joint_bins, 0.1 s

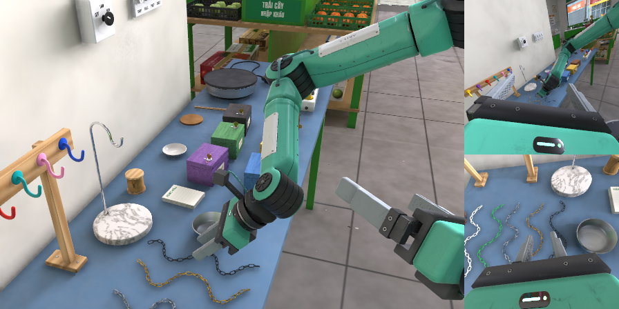R joints 54 42 -81 97 -164 83 100, 662 -296 81, 58 -41 -71, -58 -82 0, 36. L joints 38 20 -18 101 -74 75 -73, 582 54 407, -5 -99 -9, -90 9 -42, 110. Torso joints 737. Camera 907 311 689, -39 -76 -51, -89 46 0

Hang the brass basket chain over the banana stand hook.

128 127 128 127 128 128 128 84 128 128 128 128 128 128 128 255 128
